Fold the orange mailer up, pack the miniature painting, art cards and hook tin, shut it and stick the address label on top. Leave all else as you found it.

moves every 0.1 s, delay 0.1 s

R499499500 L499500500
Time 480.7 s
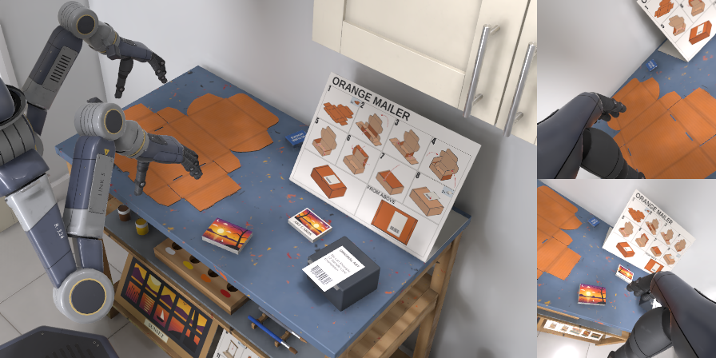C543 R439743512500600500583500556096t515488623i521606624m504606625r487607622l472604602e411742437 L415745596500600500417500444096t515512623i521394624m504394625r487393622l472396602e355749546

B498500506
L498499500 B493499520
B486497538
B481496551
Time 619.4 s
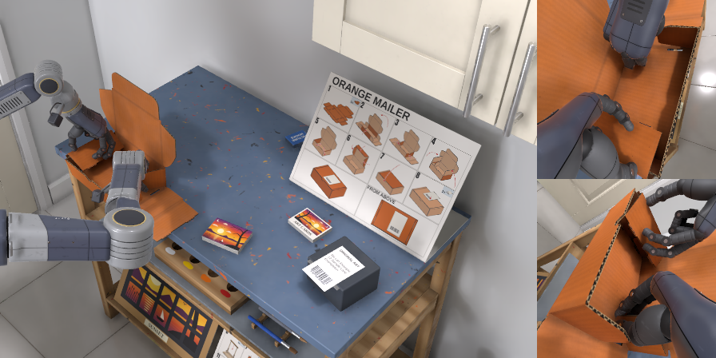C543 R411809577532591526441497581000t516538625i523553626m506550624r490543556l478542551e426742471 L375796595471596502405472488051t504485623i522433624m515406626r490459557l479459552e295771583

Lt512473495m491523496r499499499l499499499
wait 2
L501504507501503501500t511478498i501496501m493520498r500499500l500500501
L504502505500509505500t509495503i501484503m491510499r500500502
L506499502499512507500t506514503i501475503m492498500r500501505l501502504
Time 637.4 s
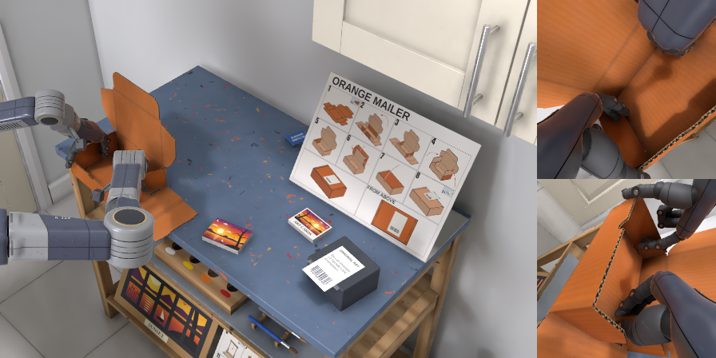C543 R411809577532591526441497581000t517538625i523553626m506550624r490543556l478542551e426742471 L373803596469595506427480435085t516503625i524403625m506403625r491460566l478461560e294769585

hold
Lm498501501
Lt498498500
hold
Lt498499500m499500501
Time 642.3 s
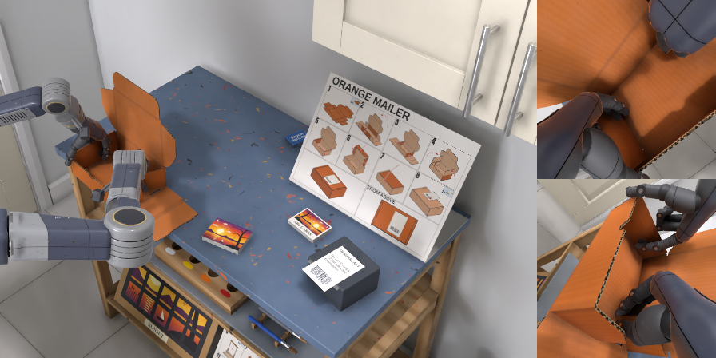C543 R411809577532591526441497581000t516538625i523553626m506550624r490543556l478542551e426742471 L373803596466594494428470438086t515504624i524403625m506403625r490460566l478461560e296768585

L500504500
L500507500e499499501
L500509500
L499510500m500499501
L499512499
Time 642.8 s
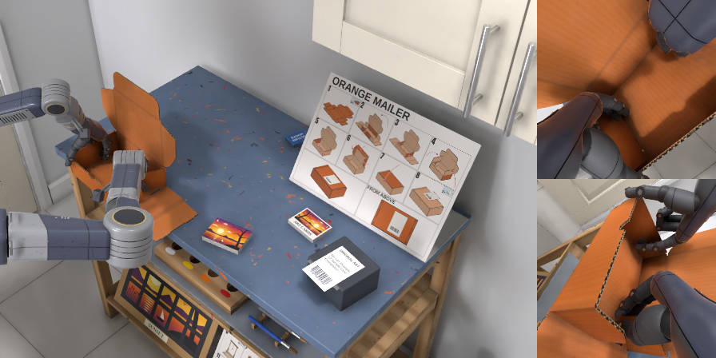C543 R411809577532591526441497581000t516538625i523553626m506550624r490543556l478542551e426742471 L373803597467594495427471437087t515505624i524403625m506404625r490460565l478461560e295767585

L499513499
Lm499499500
hold
Lt501497500r500499502
hold
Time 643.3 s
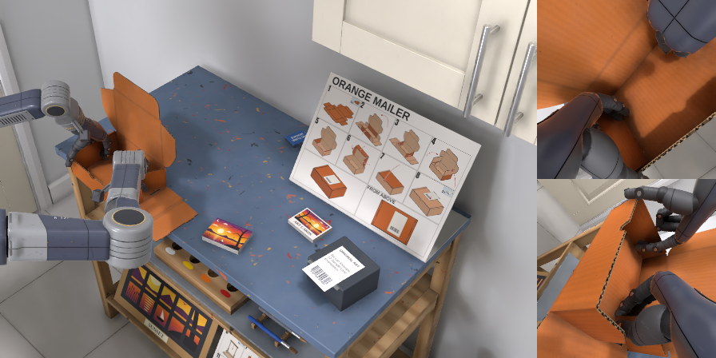C543 R411809577532591526441497581000t516538625i523553626m506550624r490543556l478542551e426743471 L373803597468595496427473437087t515505624i524403625m506403626r490461565l478461560e295768585

R502511498t500509497i500495498m500498499 Lm499499499
R501507498498500499500t500499500i500499500m500499500 L498512499t501497501r499498503
R500504499499500500500t500498500i500501500m500502500
R500502500500500500500t500498500i500503500m500503500
R500500500t500497500i500504500m500505500
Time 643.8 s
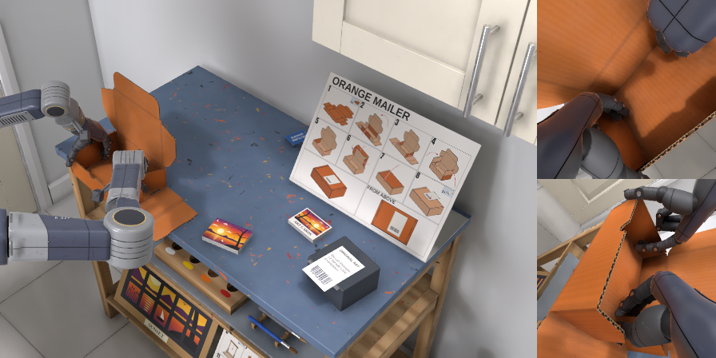C543 R411809577532591526442497581002t517536626i523554626m506551624r490543556l478542551e426742471 L373803597468595497427473437086t515504624i524403625m506403625r490461564l478461560e295768585

R500498500500500500500t499495500i500508500m500507501r500499502l500499501
R500496501t499496499m500506501r500497503l501498505 Lt500496501r499497504
R499496501t499499499i500503499m500504501r500498506l500499504
R499498501t499501499m500502501r500499504l501498504
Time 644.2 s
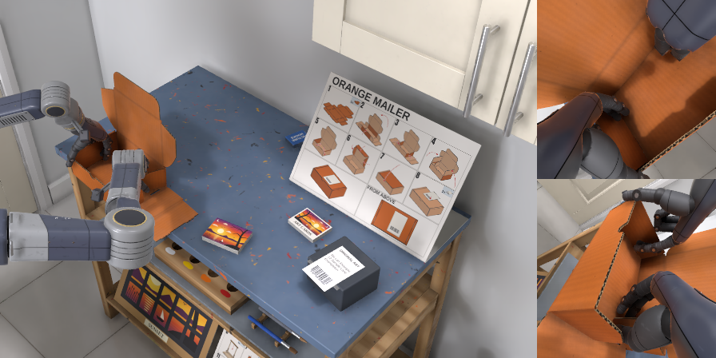C543 R411808577532591526442497581013t516532625i523561626m506558625r490540558l478540553e427742471 L373803597468595497427473437086t515504624i524403625m506403625r490461565l478461560e295768585

R500499501i501499500r500500503l500499504 Lr499497504
Rm500501500r500500502l501499504 Lr499497504
Rr500500502l500501503 Lr499497505
Rr500500502l501500502 Lt501497500
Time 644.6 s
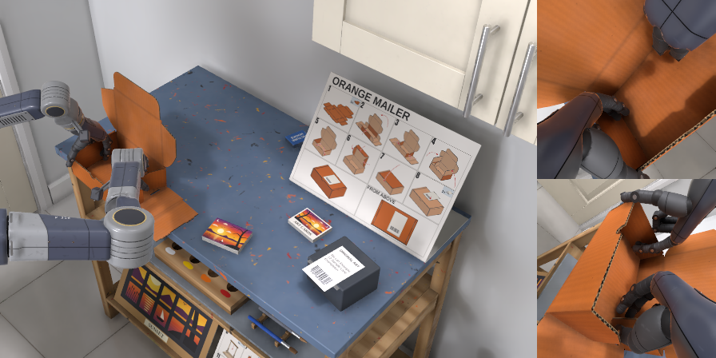C543 R411807577532591526442497581013t516532624i524561626m506560625r490540562l478539558e427742471 L373803597468595497428473436086t515503625i524403625m506402625r490460565l478461560e295768585

Rr500500502l500500501 Lr499496505
Rr500500502 Lt501498500m500500501
R500502501r500500502
Lt500499501
Lt500500501m499501500r500497505
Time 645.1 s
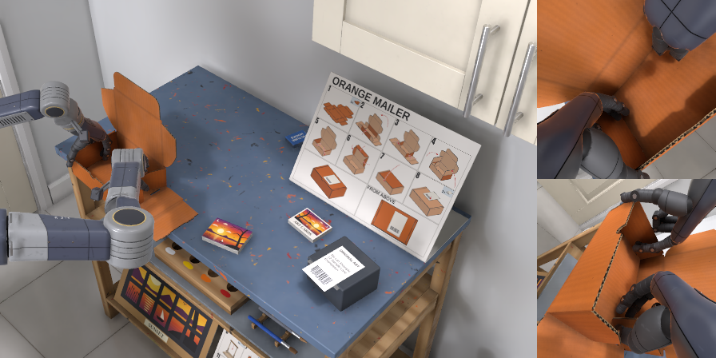C543 R411807577532591526442497581013t516532624i524561626m506560625r490540566l478539560e427742471 L373803597468595497428474436085t515502624i524403625m507402626r490460565l478461560e295768585

hold
Lt501499500
Rt500504500i500495500m500497500
Rt500505500i500494500m500496500 Lr499497505
Rt500505500i500493499m500496500 Lm500501500
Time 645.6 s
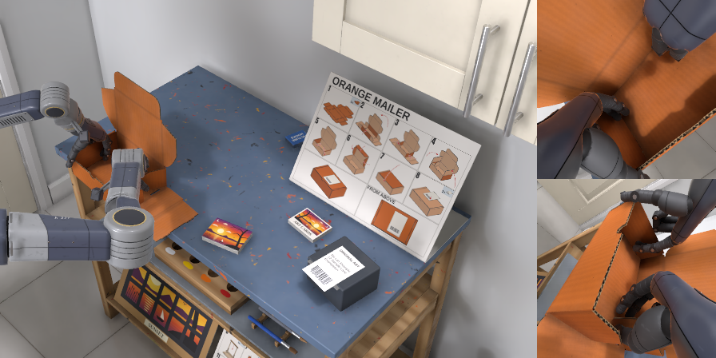C543 R411807577532591526442497581011t515533624i524560626m506559625r490540566l478539560e427742471 L373803597468595497427474436086t515503625i524403625m506402626r491460566l478461560e295768585

Rt500505500i500493499m500496500
Rt499500500i500498500m500496500
Rm500496500 Lr498496505
Rt500507498i498496499m500499499 Lt500500499
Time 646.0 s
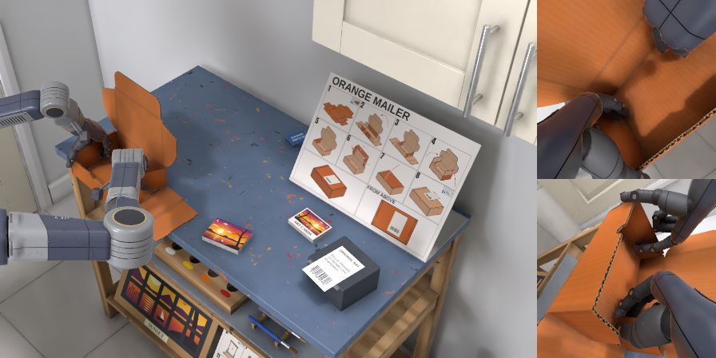C543 R411807577532591526442497581003t515536625i525554626m506554625r490540566l478539560e427742471 L373803597468595497427474436085t515503625i524403625m506402626r491460566l478461560e295768585

Rt501517494i498492497m500496497r500501498l501501498 Lm499502499
Rt503526490i497488495m500492495r500500497
Rt503527488i497486493m499492495r500500497l501500497 Lt500501500
Rt502525489m499493496r500500497l500500497
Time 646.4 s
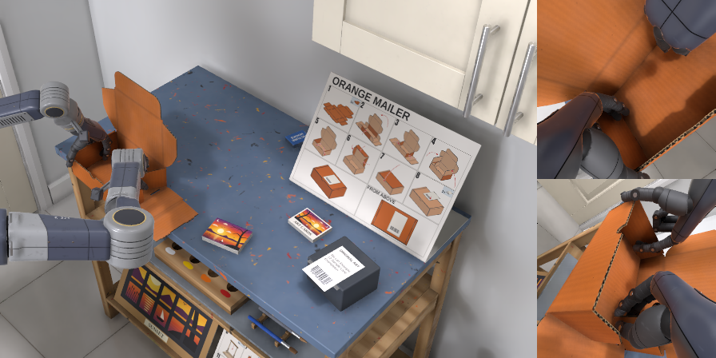C543 R411807577532591526442497581000t516538624i524554626m506551623r490541564l479540558e427742471 L373803597468595497428474436085t515503624i524403625m507403625r490460566l478461560e295768585

Rt502525489r500500497
Ri495485494r500500497l500500498 Lr500497506
Rr500500497l501501498 Lm499501501
hold
Rm500494497r500501497l500501498
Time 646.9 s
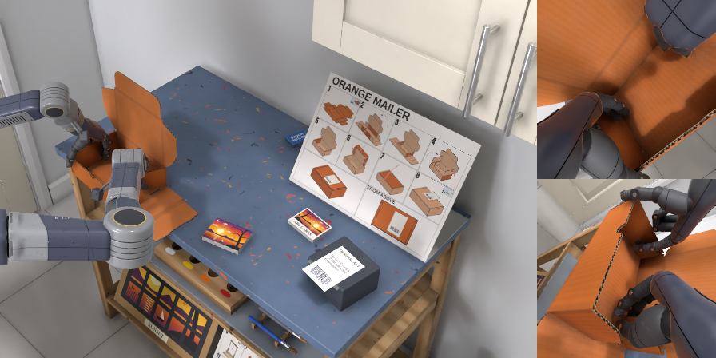C543 R411807577532591526442497581000t516539624i526553626m506550623r490540560l479540554e427742471 L373803597468595497428474436086t515504624i524403625m506403625r490460566l478461560e295768585

hold
R500503501
R500505501499499500500r499501499l500501498
R501507501 Lr498496505
R501508501
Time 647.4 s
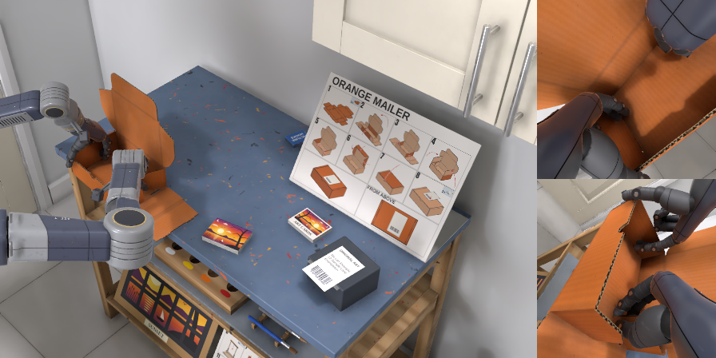C543 R411808577532591526441497581000t516539624i526554626m506550623r490541557l478541552e426742471 L373803597468595497428474436086t515504624i524403625m506403625r491460567l478461560e295768585

R501508500498500500500t501525489r500501499 Lm499500500r498496504
R502510500
R502512500498499499500e499501503
R503514499498499499500e499501503 Lr500497504
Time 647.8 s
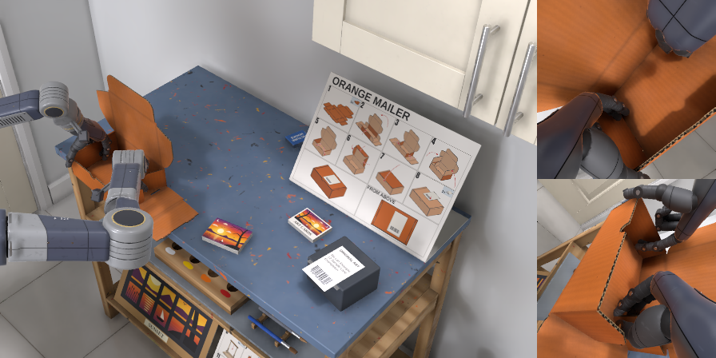C543 R411809577532591526442498581000t516539624i526553626m506549623r490542556l478542551e426743471 L373803597469595497428474436086t515504624i524403625m507402625r489459567l478461560e295768585

R503515499i495487494r500501500
hold
Lm499502500r499498503
Lr499498503
hold
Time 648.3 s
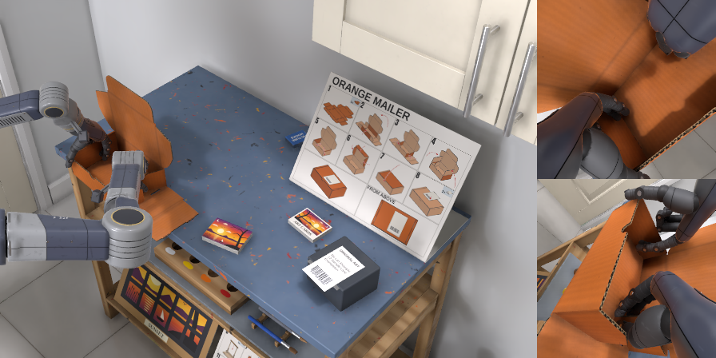C543 R411809577532591526441498581000t515538624i523553625m506549623r490543556l478542551e426742471 L373803596468595497427474436086t515504624i524403625m506402625r490459567l478461560e295768585

hold
L499513501495501504500
L499513501495501505500r500499502
L499513501496500506500
L499513501496500506500m499502500
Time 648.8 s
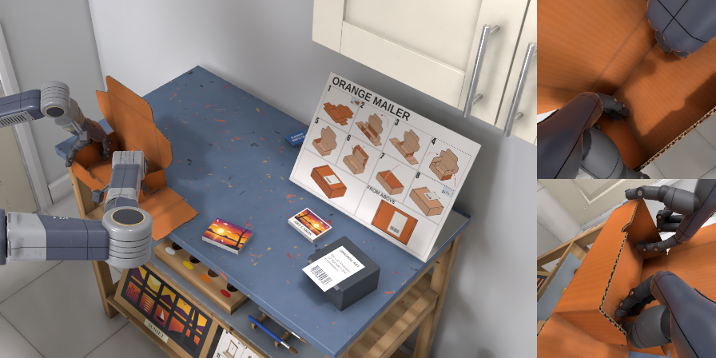C543 R411809577532591526441498581000t515538624i523553625m506549623r490543556l478542551e426742471 L373803597467594497428472437086t515504624i524403625m506402625r490460566l478461560e295768585

L498513501495500506500
L497513501495500506500
Lt499500500
hold
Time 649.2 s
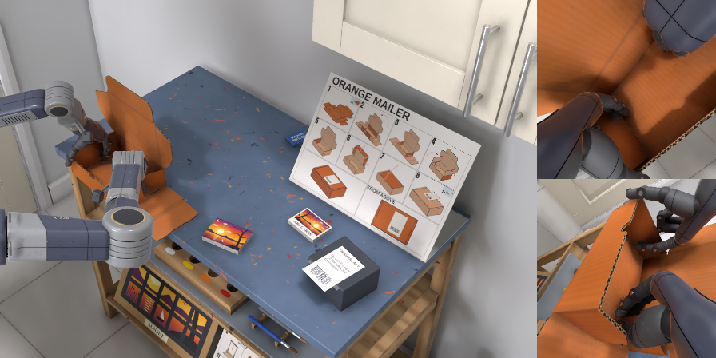C543 R411809577532591526441498581000t515538624i523553625m506549623r490543556l478542551e426742471 L373803597463593497429470437086t516504624i524403625m507402625r491460566l478461560e297766585

Lm498503501r499498503
hold
Lm497503501
L497512501
L497511501496499504500m497504500r498498502
L497510501497499504500
L497508502
L497507501497500504500m496504500
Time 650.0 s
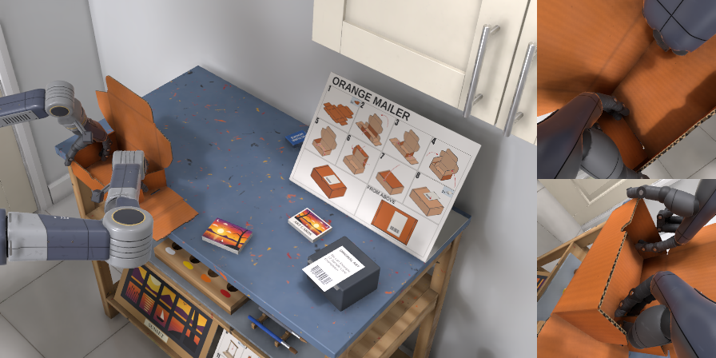C543 R411809577532591526441498581000t515538624i523553625m506549623r490543556l478542551e426742471 L373803597462593497429469437087t515504624i524403625m508402625r490460566l478461560e298766585

L497506501498500504500
L498506502m496505501r500499502
L498506502498499503500m495506501
hold
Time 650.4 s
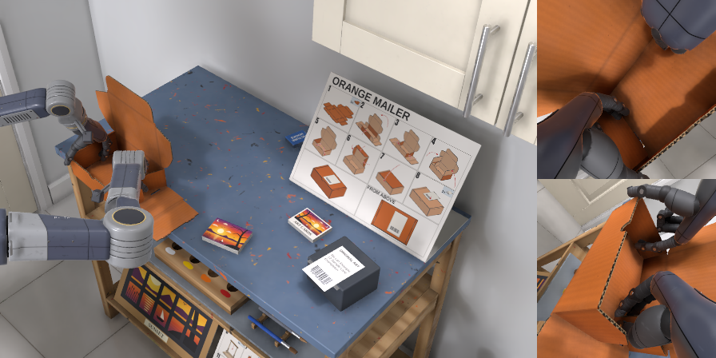C543 R411809577532591526441498581000t515538624i523553625m506549623r490543556l478542551e426742471 L372803597461592497429468438087t515504624i524403625m507401625r489459567l478461560e298766585

hold
L498508502m495507501
L498510502
L498511502r500499501
L497513502
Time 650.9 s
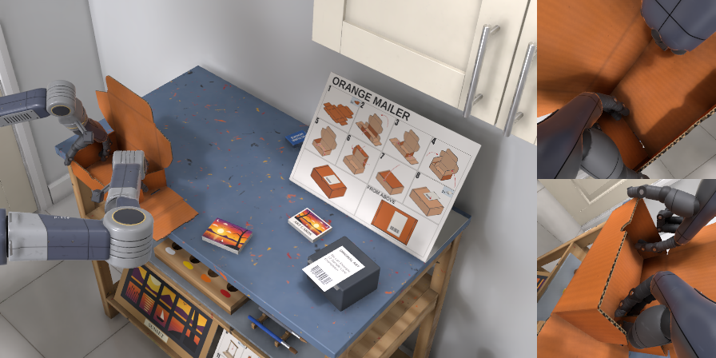C543 R411809577532591526441498581000t515538624i523553625m506549623r490543556l478542551e426742471 L373803597461592497429468437087t515504624i524403625m507402625r490460566l478461560e298766585

L497514502m495507500r500499501
L497515501m495506500
L496515501t501499501r499499502
L496515501t501498501
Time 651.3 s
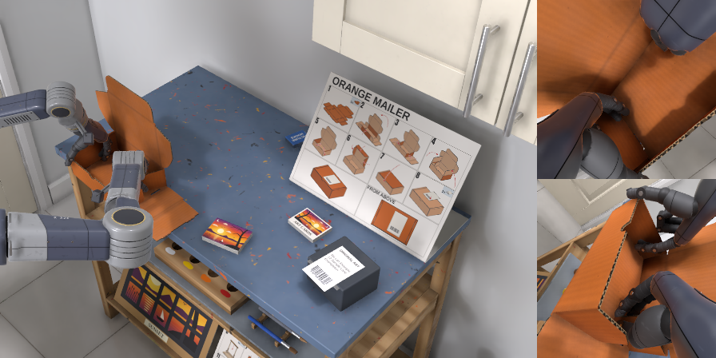C543 R411809577532591526441498581000t515538624i523553625m506549623r490543556l478542551e426742471 L373803597461592499429469437087t514505624i524403625m507404625r491460565l478461560e298766585

hold
Lm495504500r498499503
Lt501497501r498498503
L496515501495499505500t501496501
L496515500
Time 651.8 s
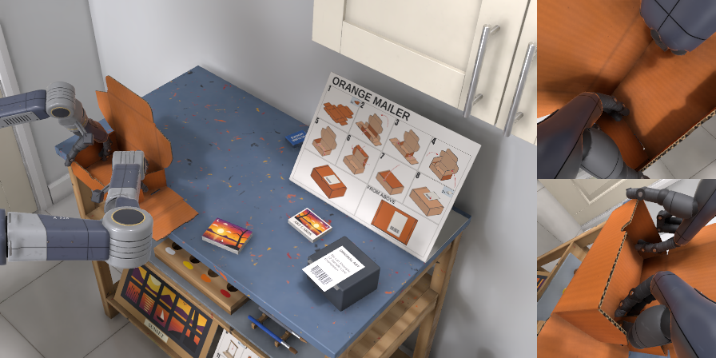C543 R411809577532591526441498581000t515538624i523553625m506549623r490543556l478542551e426742471 L373803597461592499429469437087t515505624i524403625m507403625r490461566l478461560e298766585

L496515500494499506500m494504500
L496516500494499506500t500496500
L496516500494499507500
L496516499494499507500
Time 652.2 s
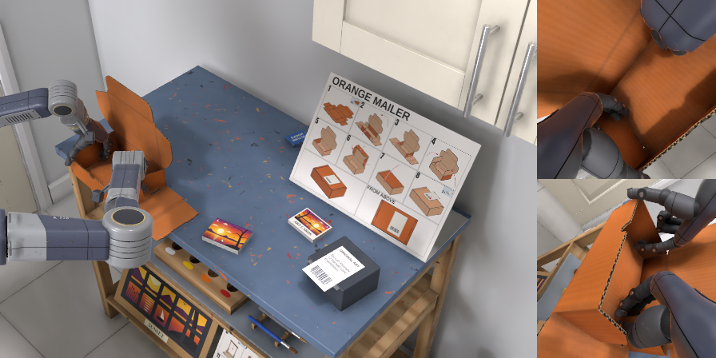C543 R411809577532591526441498581000t515538624i523553625m506549623r490543556l478542551e426742471 L373803597459591497429466438086t516504625i524403625m507402625r490460566l478461560e299765585

L496516499494499506500
Lr499497503
Lt499498500m494507501
hold
Lt499499500r498498504
L497516499493499503500t499499501m494508501r498498504
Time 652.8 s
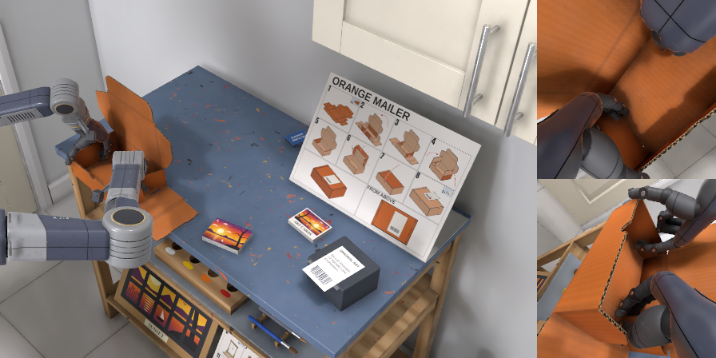C543 R411809577532591526441498581000t515538624i523553625m506549623r490543556l478542551e426742471 L373803597458591495430464438085t515502624i524403625m506401625r490460565l478461560e300765585

L497516499492499502500t499500501
L498516498491499501500
L498516498491500501500m495509501
L498516497491500501500
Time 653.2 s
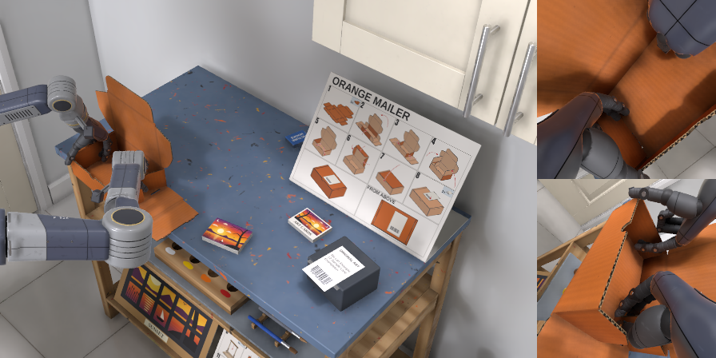C543 R411809577532591526441498581000t515538624i523553625m506549623r490543556l478542551e426742471 L373803596462592491429465439086t515504625i524403625m504402626r490460566l478461560e299766585

L499516497491500501500m497508500r499497504
Lt500499500
hold
Lt500499499
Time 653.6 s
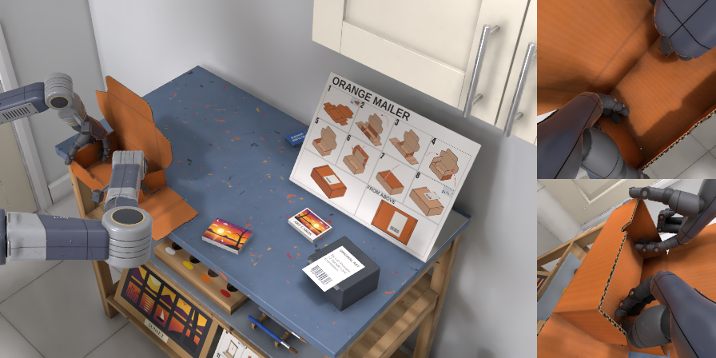C543 R411809577532591526441498581000t515538624i523553625m506549623r490543556l478542551e426742471 L373802596465593488428465440084t515503625i524403625m503406626r490460566l478461560e297767585

Lm499503500r499496504
Lm499502500
L499514497492501502500r499496505
L499511496491501501500t500501500m500501499
L500508496491501500500
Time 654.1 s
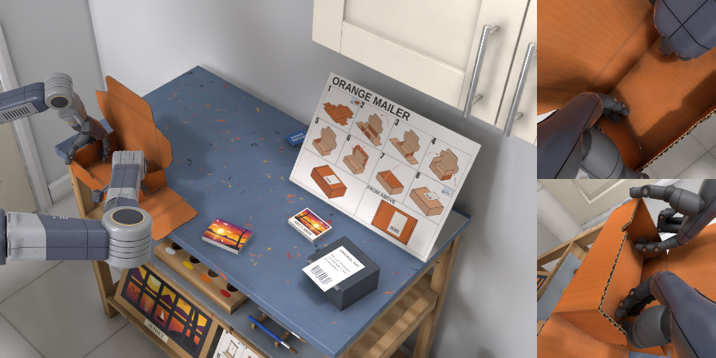C543 R411809577532591526441498581000t515538624i523553625m506549623r490543556l478542551e426742471 L373802596465593487428465441083t515503624i524403625m502406626r490459566l478461560e297767585

L502505496492501500500m501499499r499498504
L504501495493501501500m503497500r499498503
L507496493m503496500r499498503
L508491492r499499501
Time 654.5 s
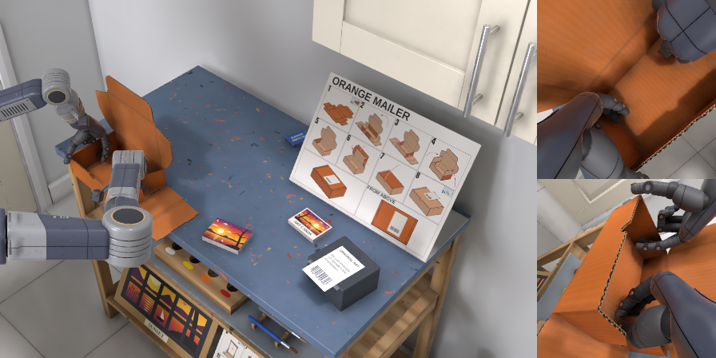C543 R411809577532591526441498581000t515538624i523553625m506549622r490543556l478542551e426742471 L373801595467593481427463443084t515504624i524403625m504406625r490458569l478461560e297767585

R504513499498500499500 L507487494r500501499
L504491497r501503496
hold
hold
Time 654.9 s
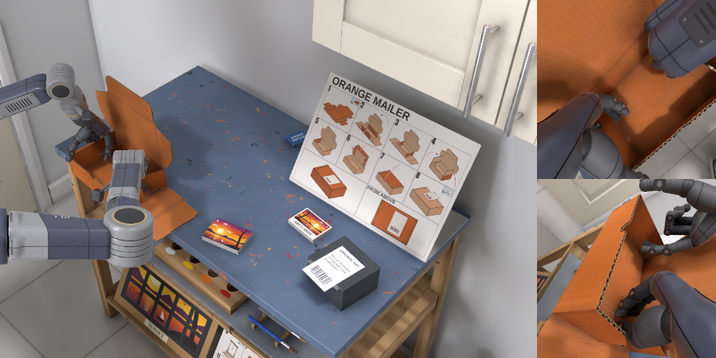C543 R411809577532591526441498581000t515538624i523553625m506549622r490543556l478542551e426742471 L376797592466592479427460445086t515504624i524403625m506403625r489458569l478461560e300765585

hold
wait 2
L501500501
hold
L500501501
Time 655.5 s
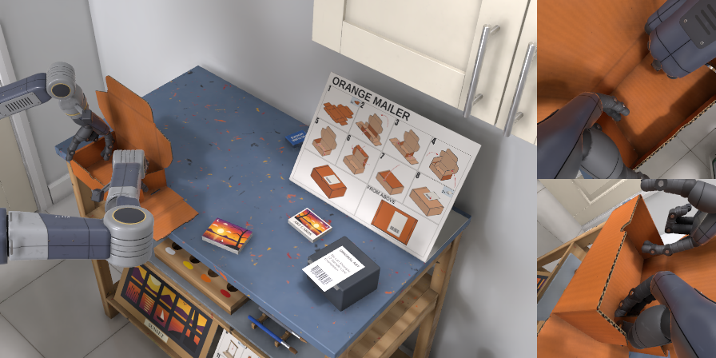C543 R411809577532591525441498581000t515538624i523553625m506549622r490543556l478542551e426742471 L376796592466592479427460445086t515504624i524403625m506403625r490460567l478461560e300764585

hold
hold
L499487500500501499500t500494500i500504500m501505500e500493505
L498474499500502499500t500486500i500512500m501513500e501487508
L498474502500508498500t500487500i500512500
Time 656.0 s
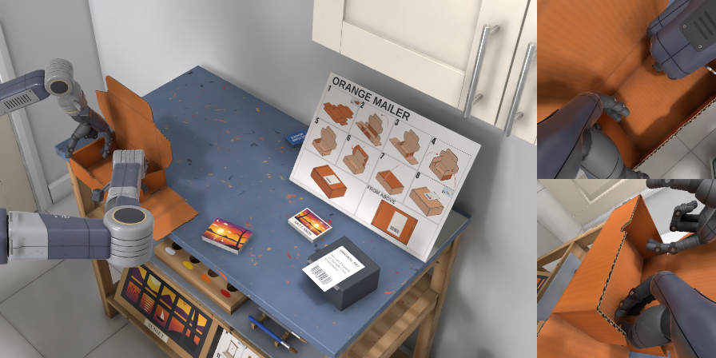C543 R411809577532591525441498581000t515538624i523553625m506549622r490543556l478542551e426742471 L375792592467592479426461446080t515501624i524406625m506406625r490460567l478461560e300763586

L498482505499514496500t500487500i500512500m500512500
L498489507499517495500t500488500i500512500m500512500
L498495507499517494500t500489500i500512500m500512500
L498497507499517494500t500499500i499501500m500501500r500500499
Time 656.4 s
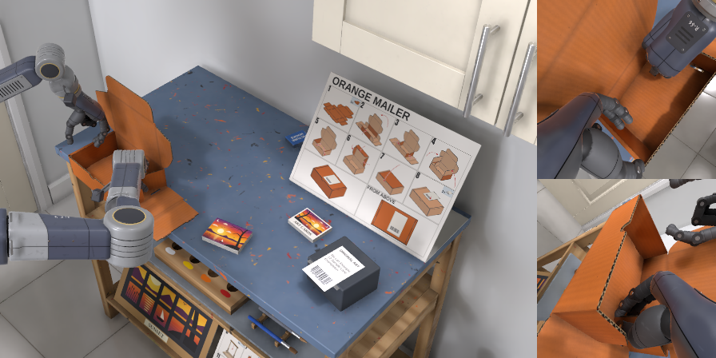C543 R411809577532591525441498581000t515538624i523553625m506549622r490543556l478542551e426742471 L375785594469594485414465463047t515484624i524422626m507422625r490460567l478461560e298760588

L499497507499517495500t501489498i499506499m499505499r500500498l501500498
L499497507499517495500t500498500i500503500m500503500r500500499l501500500
L499497507499517494500t500497500
L498498507499517495500t500495500i500503500m500503500l500501500
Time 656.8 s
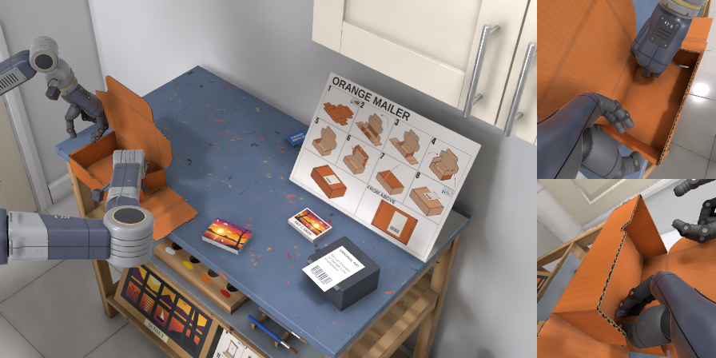C543 R411809577532591525441498581000t515538624i523553625m506549622r490543556l478542551e426742471 L374784597474596492405473487034t515477624i524428625m506428625r490460565l479461559e295761589

L498498508499517495500t501483496i499509498m500508498r500500497l500500498
L498499508499517495500t500498500i500502500m500501500r500500501l500501500
L498501507499517494500t500506501i500497500m500498501r500500501l500500501
L498503507499517494500e495499502
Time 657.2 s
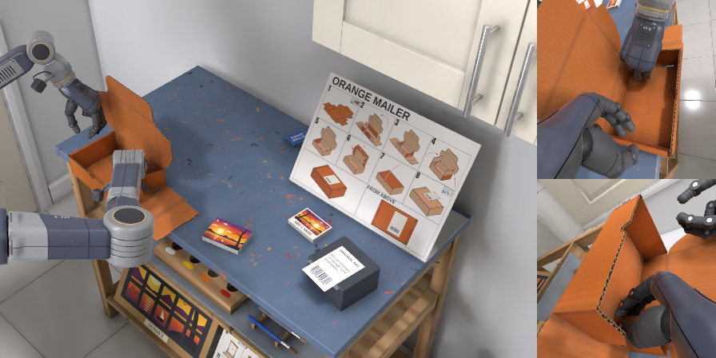C543 R411809577532591525441498581000t515538624i523553625m506549622r490543556l478542551e426742471 L373783601480598497403481513021t515469623i523433625m506432624r490460565l479461559e293761590

L498505508499517495500
L498506508499517495500m500499500
L498507508499518495500
L498507508499518495500
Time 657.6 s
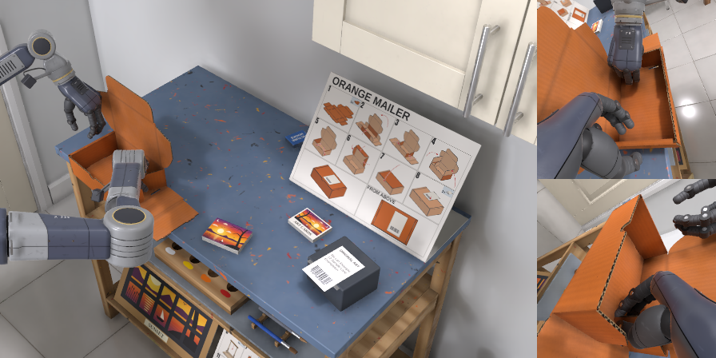C543 R411809577532591525441498581000t515538624i523553625m506549622r490543556l478542551e426742471 L373785604488599499409489539033t515477624i523429625m506429625r490460566l478461560e292761590

L498507508499517494500
L497507508499517494500
L497508507500516495500
L498512506500513496500
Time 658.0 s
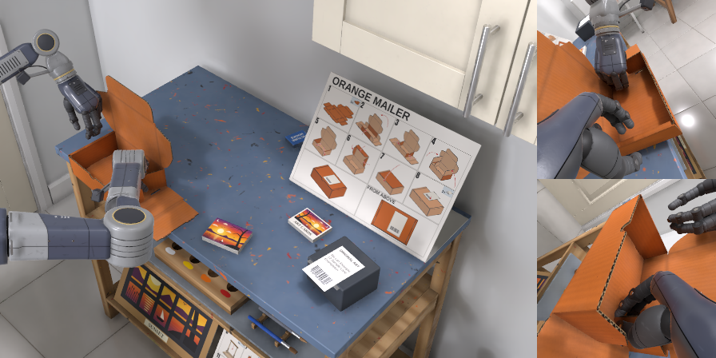C543 R411809577532591525441498581000t515538624i523553625m506549622r490543556l478542551e426742471 L372788607497600500422497562034t515477624i523429625m506429625r490460566l478461560e293760590

L499515505500510497500
L500515503500506499500
L500514502
L500511501
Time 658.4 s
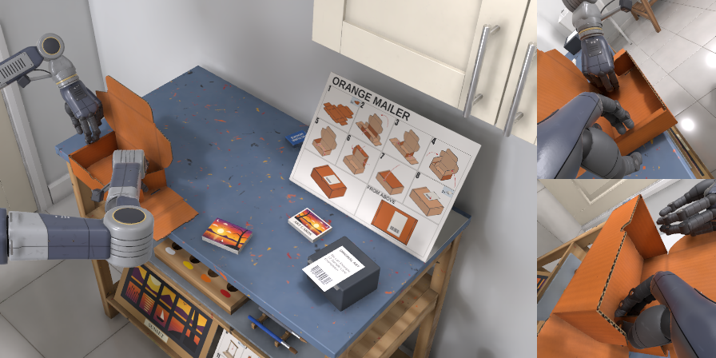C543 R411809577532591525441498581000t515538624i523553625m506549622r490543556l478542551e426742471 L371793609500600500430500572034t515477624i523429625m506429625r490460566l478461560e295760590

L500509501
L499511502i500500501
L499513502m500498502
hold
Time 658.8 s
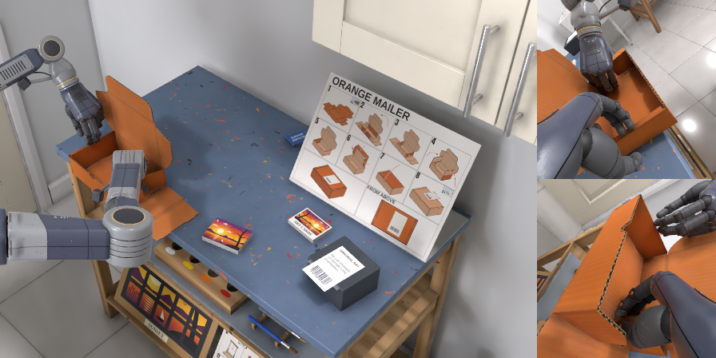C543 R411809577532591526441498581000t515538624i523553625m506549622r490543556l478542551e426742472 L372794609502600500430501572032t515477624i523430625m506430624r490460566l478461560e295761589

L498513502i501499501m500497502
Li501498501m500496502
hold
Lm500495502
Li501497502m500495503
hold
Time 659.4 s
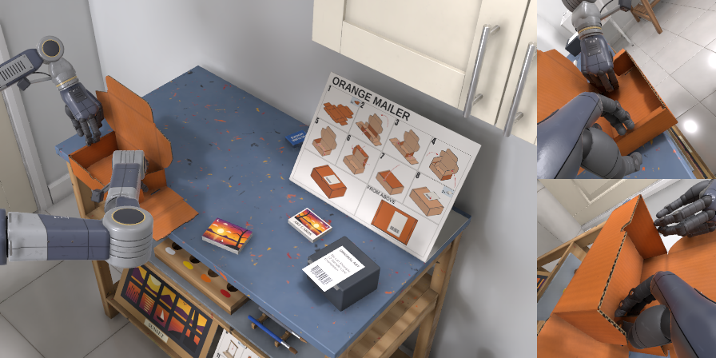C543 R411809577532591526441498581000t515538624i523553625m506549622r490543556l478542551e426742472 L372794609503600500430502572032t515477624i524430625m506430624r490460566l478461560e294761589

L499515502m500494503
L499518502
L499519502
L498520502
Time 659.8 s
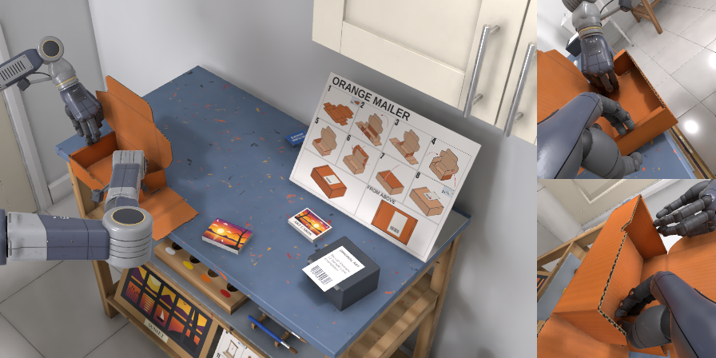C543 R411809577532591526441498581000t515538624i523553625m506549622r490543556l478542551e426742472 L372795609503600499430503572033t515477624i524429626m506430625r490460566l478461560e294761589

L498520502i501497500
Lm500493503
hold
Li501496501m500493504
Rt502520492i498490496m499496498 L498518503t500503500i501493501m499489504
